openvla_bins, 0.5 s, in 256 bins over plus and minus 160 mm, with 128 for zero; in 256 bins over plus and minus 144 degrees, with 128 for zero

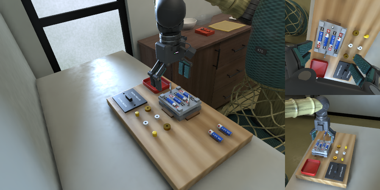R 100 -48 646, 10 80 59, -85 38 -37, 112. Camera 504, -11 -80 -60

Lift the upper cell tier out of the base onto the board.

147 129 122 128 128 128 255
